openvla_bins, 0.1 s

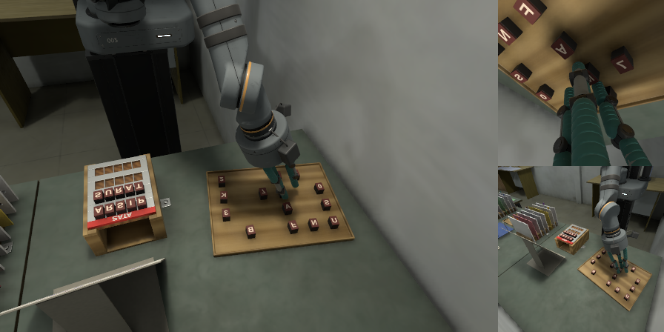R 85 47 703, 33 59 74, -91 40 9, 27. Camera 562, 5 -70 -71

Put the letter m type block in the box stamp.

128 128 128 128 128 128 49
